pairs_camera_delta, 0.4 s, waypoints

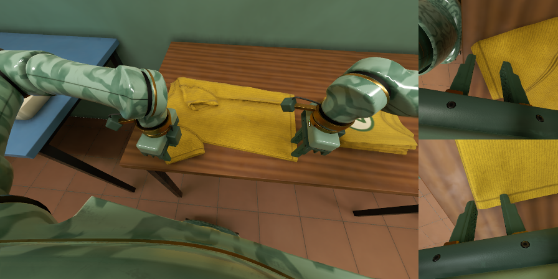R 249 21 422, 0 49 87, 24 -85 48, 34. L -113 31 420, -1 50 87, 23 -84 49, 36. Base. Head 14 60. Camera 423, 0 -50 -87

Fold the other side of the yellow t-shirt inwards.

R: position x=+6 y=+6 z=+1 rotation rx=-0.5 ry=+0.2 rz=+0.3 grip=+3 | L: position x=+4 y=+3 z=+2 rotation rx=+0.2 ry=+0.3 rz=+0.8 | base forward=+0 left=+0 turn_left=+0.0 | head pan=-0.2 tilt=+0.0
